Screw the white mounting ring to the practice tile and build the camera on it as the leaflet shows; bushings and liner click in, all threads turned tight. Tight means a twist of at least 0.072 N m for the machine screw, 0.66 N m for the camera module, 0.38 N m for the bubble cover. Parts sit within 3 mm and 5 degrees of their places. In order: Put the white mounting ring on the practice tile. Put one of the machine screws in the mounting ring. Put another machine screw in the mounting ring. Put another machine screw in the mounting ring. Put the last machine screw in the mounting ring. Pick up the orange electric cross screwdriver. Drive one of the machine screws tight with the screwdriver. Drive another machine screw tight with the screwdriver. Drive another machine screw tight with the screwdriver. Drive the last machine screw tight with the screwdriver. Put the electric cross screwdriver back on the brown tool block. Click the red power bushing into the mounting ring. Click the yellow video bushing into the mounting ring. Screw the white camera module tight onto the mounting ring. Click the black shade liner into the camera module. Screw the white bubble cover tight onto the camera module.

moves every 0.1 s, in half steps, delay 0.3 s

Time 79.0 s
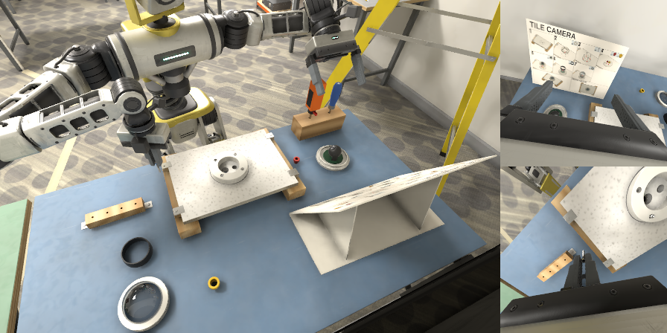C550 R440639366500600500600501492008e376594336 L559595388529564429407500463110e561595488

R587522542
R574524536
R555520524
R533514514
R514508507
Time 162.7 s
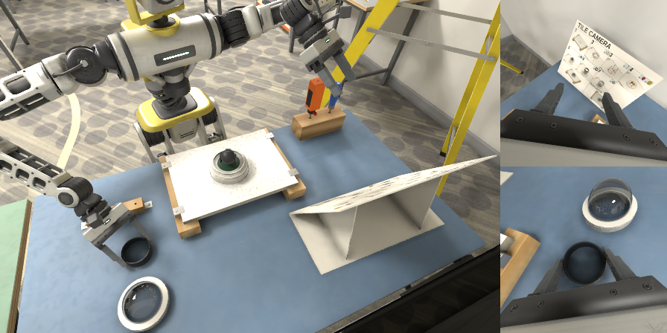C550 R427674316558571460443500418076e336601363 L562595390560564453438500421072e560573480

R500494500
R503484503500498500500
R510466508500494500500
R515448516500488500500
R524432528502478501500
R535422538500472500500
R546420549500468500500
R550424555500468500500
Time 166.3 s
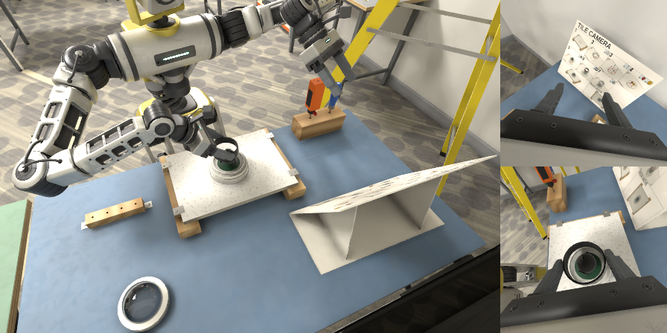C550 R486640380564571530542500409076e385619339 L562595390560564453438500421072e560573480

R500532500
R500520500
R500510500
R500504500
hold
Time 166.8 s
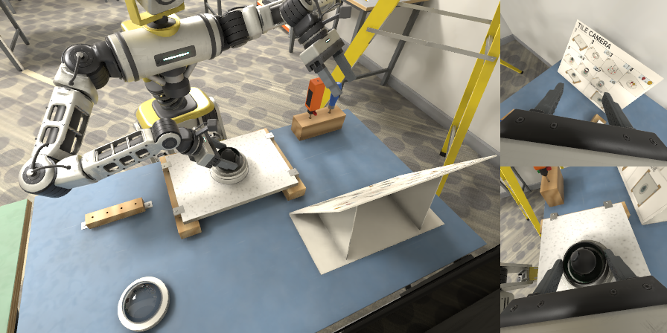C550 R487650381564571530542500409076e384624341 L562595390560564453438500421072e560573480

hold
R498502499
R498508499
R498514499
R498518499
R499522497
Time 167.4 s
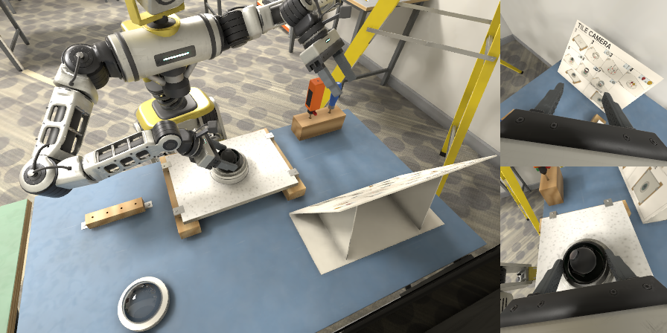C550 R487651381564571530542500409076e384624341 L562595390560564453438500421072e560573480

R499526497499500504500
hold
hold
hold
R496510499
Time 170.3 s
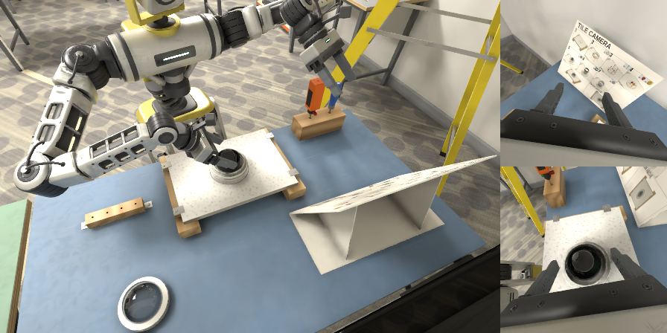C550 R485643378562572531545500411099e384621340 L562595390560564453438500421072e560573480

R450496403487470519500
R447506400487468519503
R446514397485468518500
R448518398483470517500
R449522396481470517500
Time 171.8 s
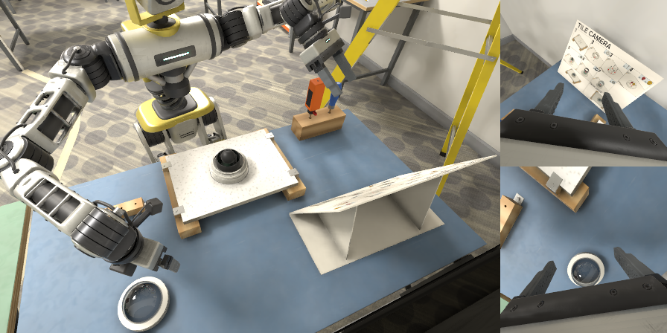C550 R447650302505599516596500471108e386603335 L562595390560564453438500421072e560573480

R483520458488488504500
R493510478
hold
hold
hold
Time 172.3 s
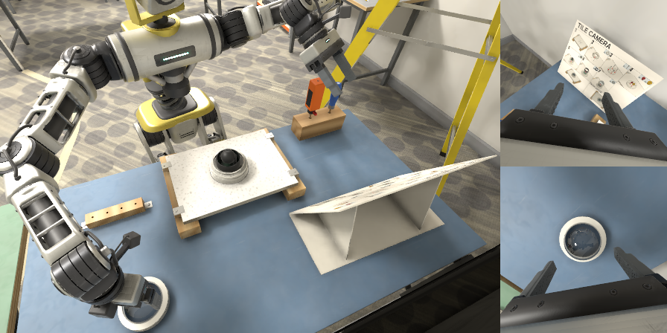C550 R438657282499600501600501490108e389603334 L562595390560564453438500421072e560573480

R500502500
hold
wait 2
R501508509
R503518516499500497500
R501536520
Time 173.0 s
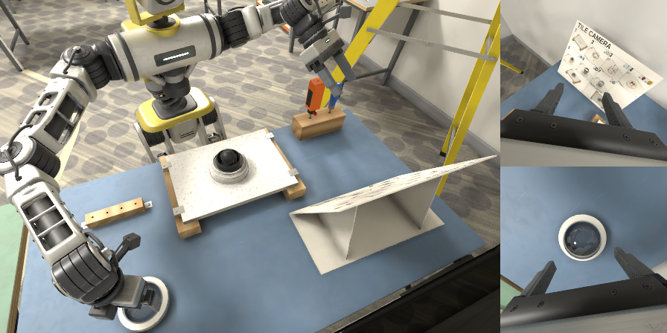C550 R438658281499600500600501491108e389603334 L562595390560564453438500421072e560573480

R502550518
R502554511
R501548504
R499532502
R500516500
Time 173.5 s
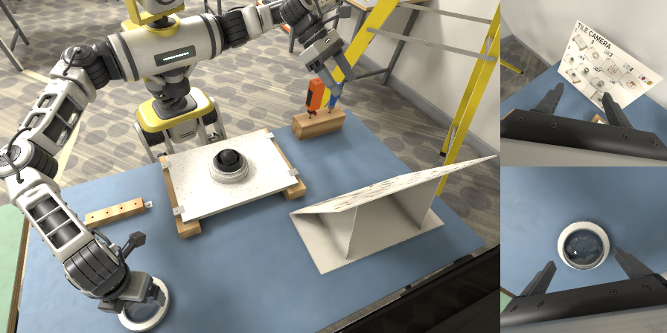C550 R438665285500600499600500491108e386607335 L562595390560564453438500421072e560573480

hold
R500502500
R500500500500498500460
R500500500500498500460
R500500500500500500460
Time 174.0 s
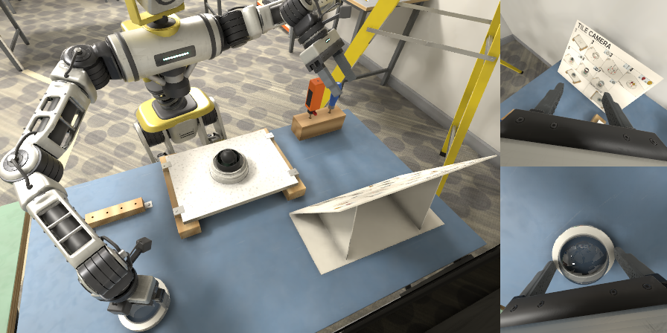C550 R438672286500600500600500491108e387610336 L562595390560564453438500421072e560573480

R500500500500500500490
R500500500500500500490
R500500500500500500490
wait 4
R501492503
R503482503500498500500
R509460512498492499500
R517440523500486500500
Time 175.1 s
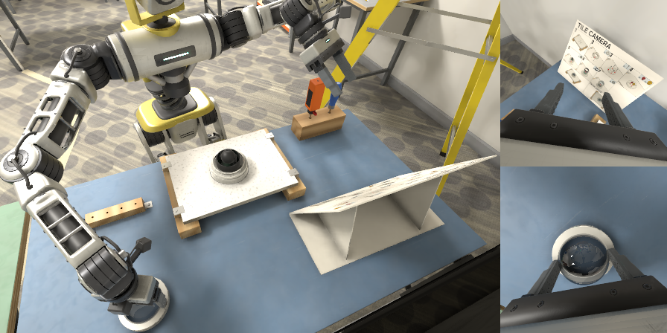C550 R438672286500600499600500492090e387610336 L562595390560564453438500421072e560573480

R528424540500480500500
R536420552500476500500
R543424563502474501500
R549430571502472501500
R554436575500470500500
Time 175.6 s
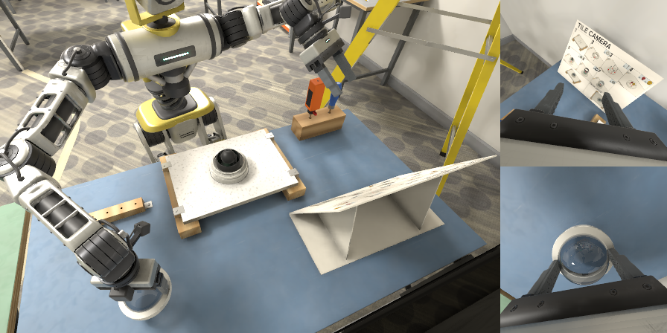C550 R442660291500600499600500502090e384605335 L562595390560564453438500421072e560573480

R556444580502472501500
R557452583502472501500
R558456585501472498500
R559462588501472498500e544470497
R561468588502472501500e552462498
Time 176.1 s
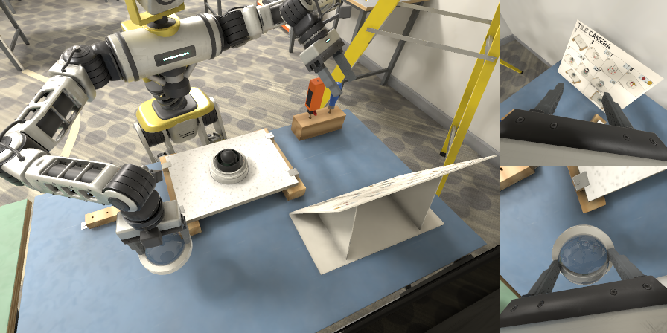C550 R455642310500600499596500528090e388599334 L562595390560564453438500421072e560573480

R563476589502472501500e561474503
R563480591500472500500e566472507
R563486591500470500500e564466511
R563490591501470498500
R563498591503472499500
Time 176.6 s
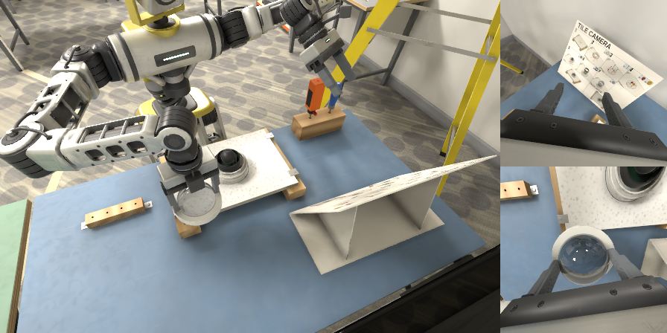C550 R472632334500600500585500553090e401592334 L562595390560564453438500421072e560573479

R563506589502474501500 L500500500
R559514583500474500500
R550518574500476500500
R535514551501484498500
R521510529501490498500
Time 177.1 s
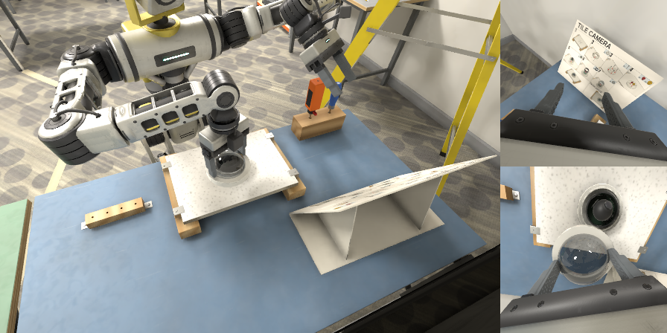C550 R488630357500600500570500572090e421588339 L562595390560564453438500421072e560573479

R510504512
R503500503
hold
hold
hold
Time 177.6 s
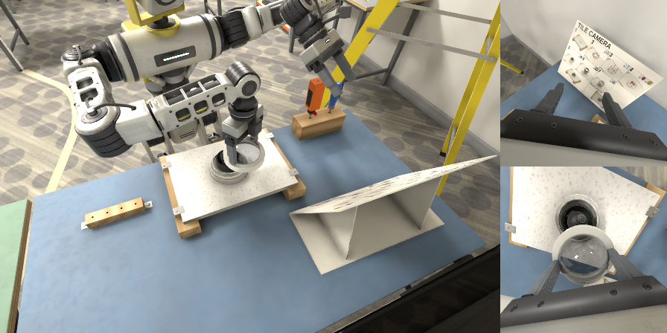C550 R498634372500600500557500582090e432589343 L562595390560564453438500421072e560573480

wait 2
R492502505
R480504514
R464506523
R453510530499500502500
R455522530
R463536525
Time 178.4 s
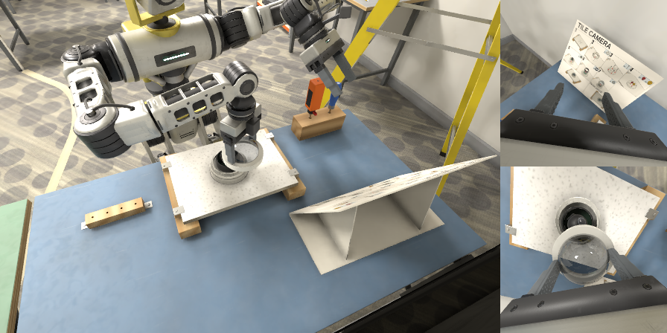C550 R496634373501600500557500582090e431589343 L562595390560564453438500421072e560574480

R477548515
R491552507
R497546501
R500536500
R500522500
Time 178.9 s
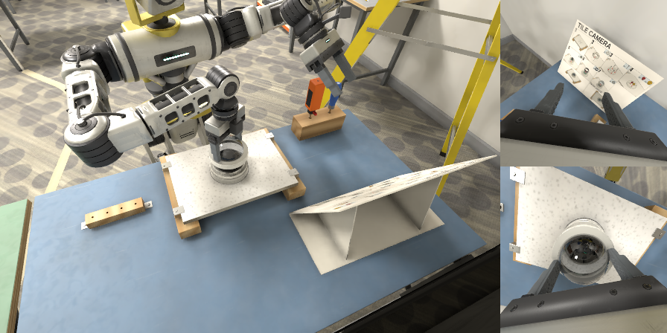C550 R486642380500600500557500582090e426593340 L562595390560564453438500421072e560574480

R500510500
R501506498
hold
hold
Re502490501
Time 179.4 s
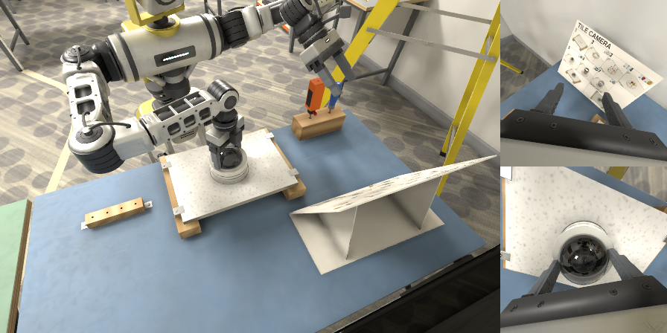C550 R485650380500600500557500582090e426598340 L562595390560564453438500421072e560573480

Re501466498
Re502452501
Re503448503
R501506498500504500500e504450506
R501506498500540500500e504468506
R501506498500582500500
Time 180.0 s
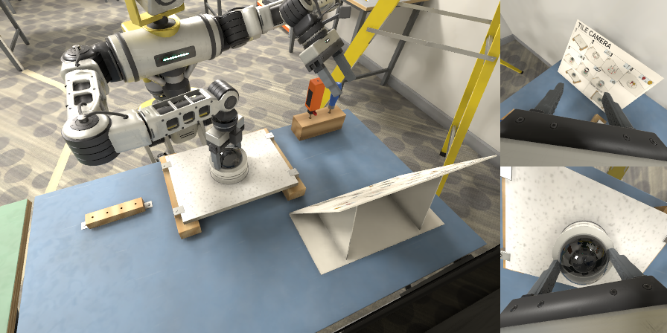C550 R485650380500600500557500582090e426591340 L562595390560564453438500421072e560574480

R501506498500600500500
R501506498500604500500
R501506498500606500500
R501506498500606500500
R501506498500606500500e498492499
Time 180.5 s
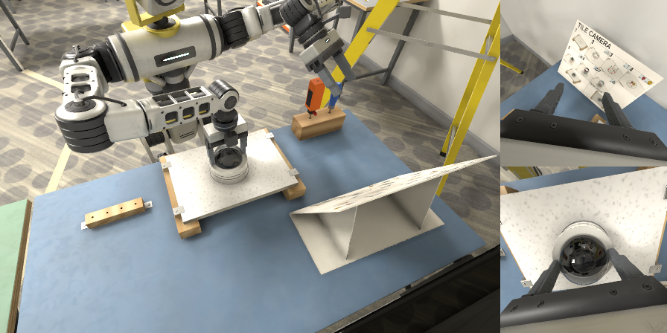C550 R485650380500600500593500537090e426584341 L562595390560564453438500421072e560574480

R501506498501606498500
R501506498500606500500
R501506498500606500500
R501506498498606499500
R501506498498606499500e501488503
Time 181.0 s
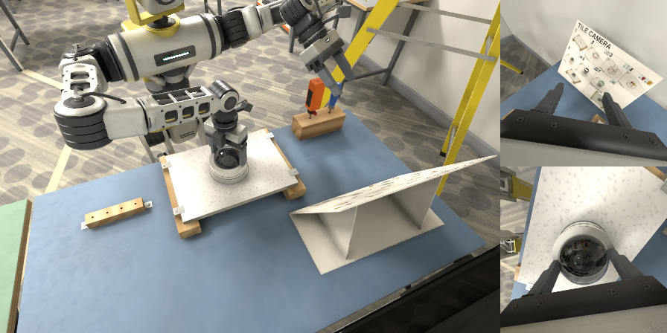C550 R485650380500600500582500442090e426582341 L562595390560564453438500421072e560573480

R501506498500606500500
R501506498498606499500
R501506498498606499500
R501506498500606500500
R501506498500606500500e504486506
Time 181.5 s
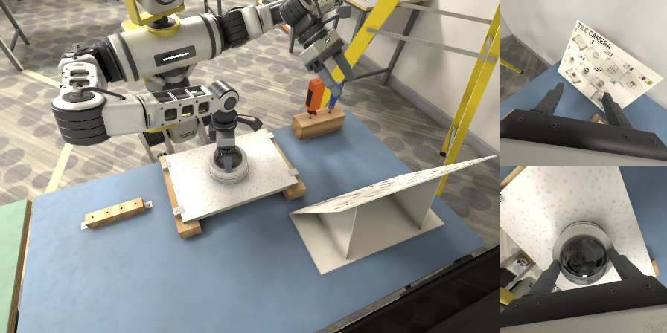C550 R485650380500600500507500400090e426580342 L562595390560564453438500421072e560573480

R501506498500606500500
R501506498500606500500
R501506498500606500500
R501506498500606500500
R501506498500602500500e505480508
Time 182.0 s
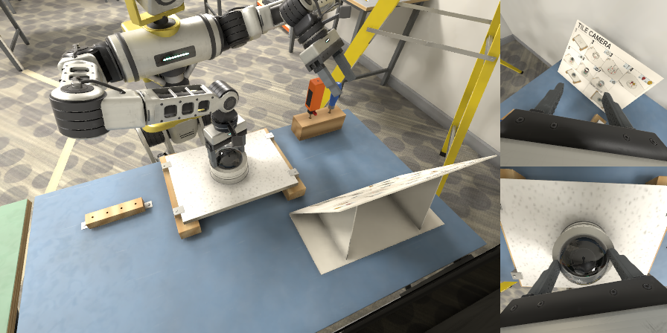C550 R485650380500600500420500439090e427577343 L562595390560564453438500421072e560574480

R501506498500582500500
R501504498500560500500
R501504498500544500500
R501504498500534500500
R501504498500528500500
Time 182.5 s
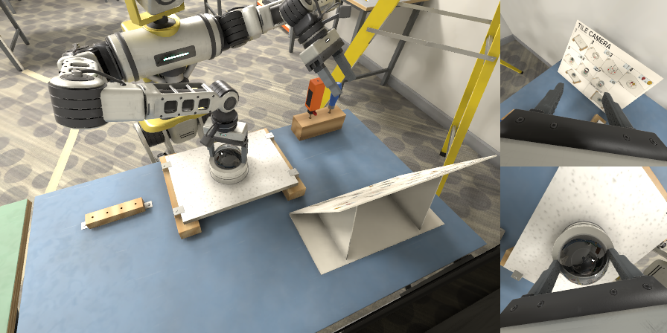C550 R485650380500600500403500525090e427573344 L562595390560564453438500421072e560573480

R501504498500524500500
R501504498500518500500
R501504498500514500500
R501504498500512500500
R501504498500512500500
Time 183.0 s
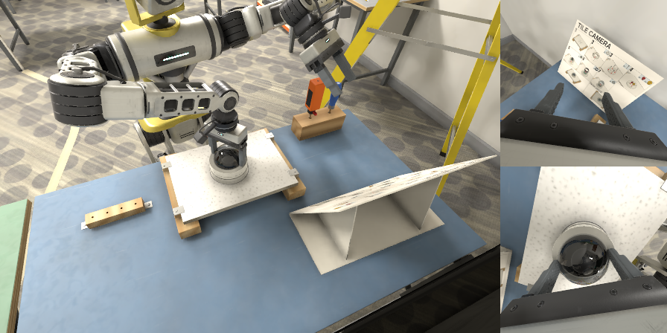C550 R485650380500600500414500551090e428571345 L562595390560564453438500421072e560573480

hold
R501504498500510500500
R501504498500512500500
R501504498500512500500
R501504498500512500500
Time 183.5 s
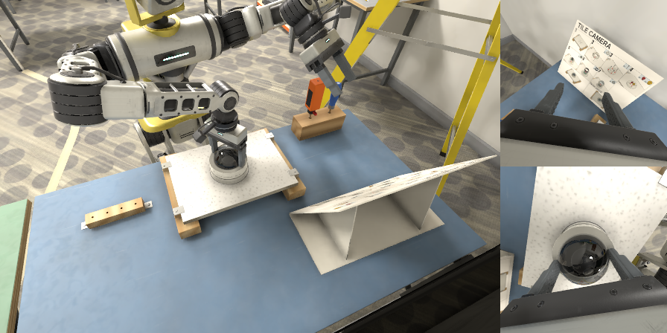C550 R485650380500600500417500555090e428571345 L562595390560564453438500421072e560573480

R501504498500512500500e504490506
R501504498500512500500
R501506498500512500500
R501506498500512500500
R501506498500512500500
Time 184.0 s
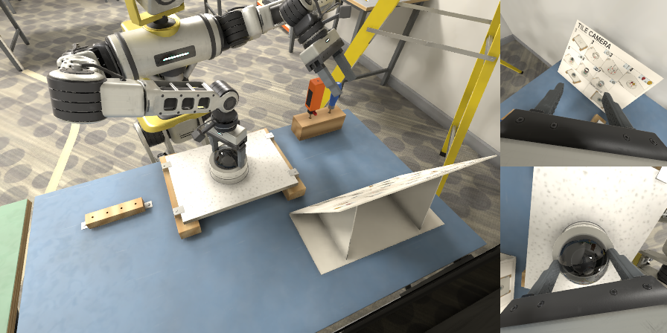C550 R485650380500600500420500560089e428570345 L562595390560564453438500421072e560573480

R501506498499512502500
R501506498499512502500
R501506498500510500500
R501506498500512500500
R501508498500518500500
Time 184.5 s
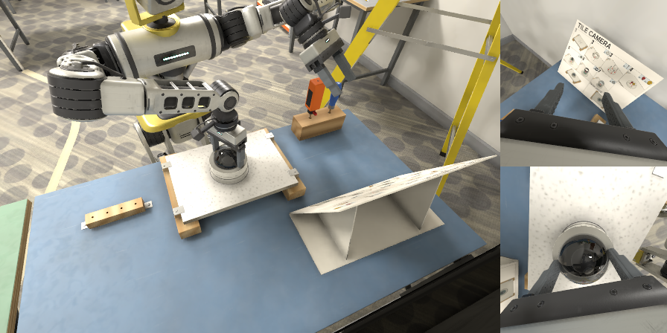C550 R485650380500600500423500564089e428569345 L562595390560564453438500421072e560573480

R500508500500526500500e511462523
R500508500500528500500e522416555
R498508499500528500490e527408572
R499508497500534500500e527426572
R500500500500498500500e497510490
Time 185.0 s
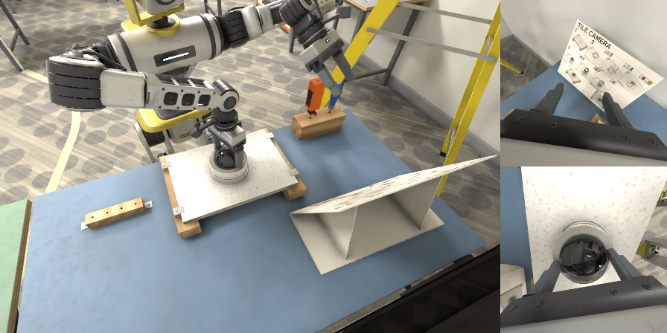C550 R486650380500600500431500573087e429566347 L562595390560564453438500421072e560573480

R502500501
hold
hold
hold
R500502500502500501524
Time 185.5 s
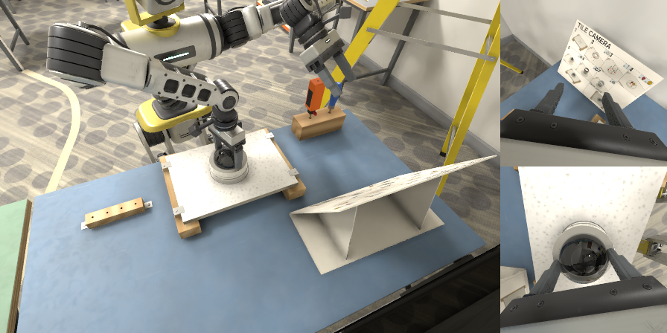C550 R486650380500600499435501576086e431556354 L562595390560565453438500421072e560573480

hold
hold
hold
hold
hold
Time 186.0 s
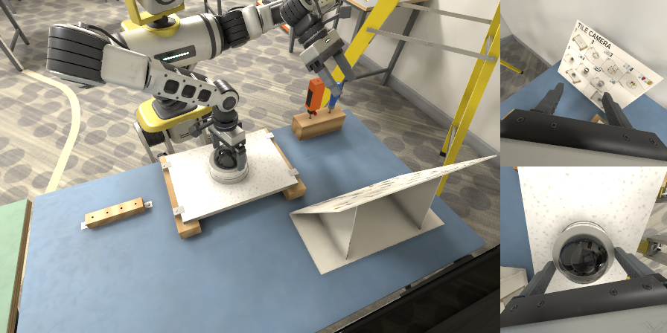C550 R486650380500600500435500576110e431557354 L562595390560564453438500421072e560573480

R500490500
R500476500
R500456500
R498436499
R493422495
R484414490
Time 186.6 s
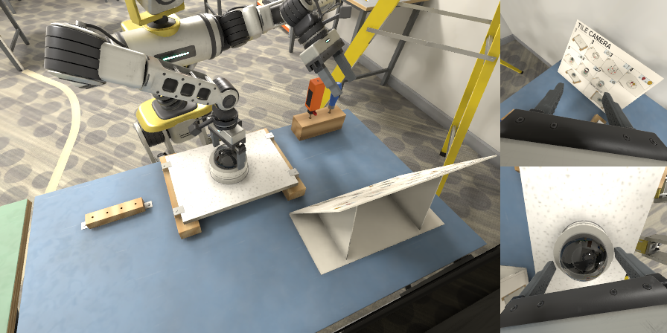C550 R486648380500600500435500576110e430556353 L562595390560564453438500421072e560573480

R467414479
R450420469
R434434459
R424452453
R420474452
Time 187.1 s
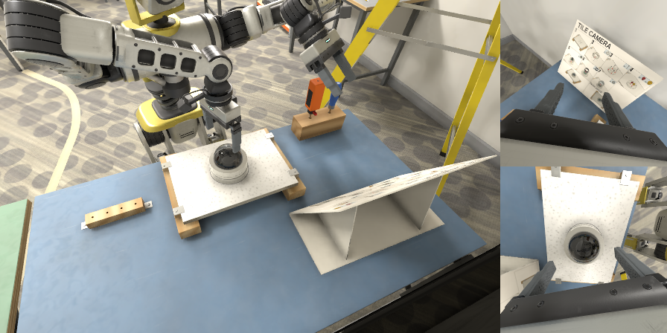C550 R482627378500600500435500576110e418547354 L562595390560564453438500421072e560573480

R425494455
R446504467
R469506480
R486504491
hold
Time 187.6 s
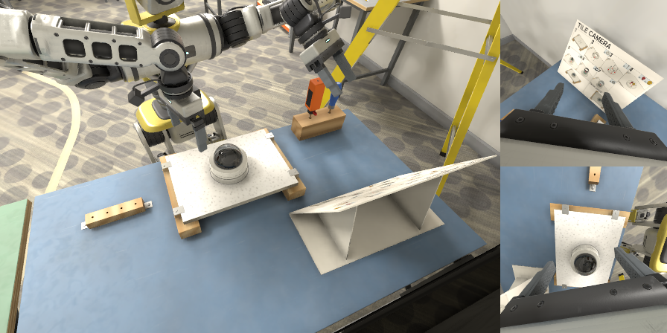C550 R462615366500600500434500576110e393546350 L562595390560564453438500421072e560573480

hold
hold
hold
hold
hold
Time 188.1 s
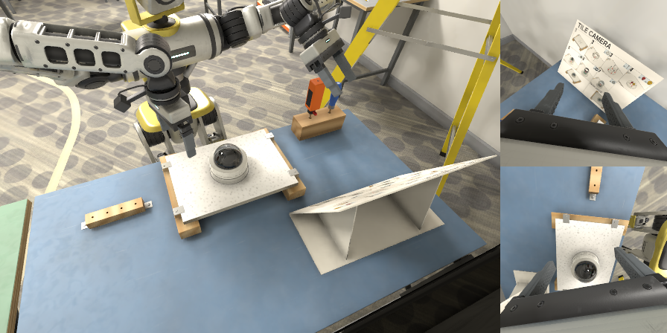C550 R458616363500600500434500576110e388548349 L562595390560564453438500421072e560573480

hold
hold
hold
hold
hold
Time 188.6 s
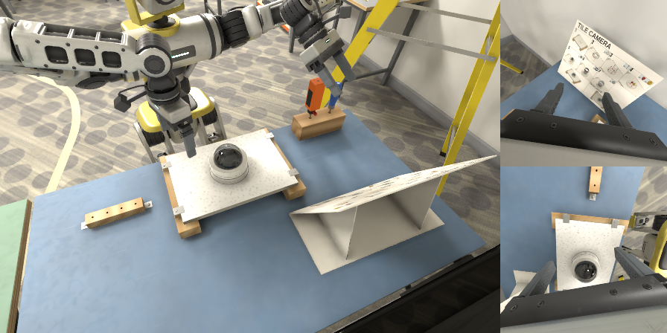C550 R458616363500600500435500576110e388548349 L562595390560564453438500421072e560573480

done
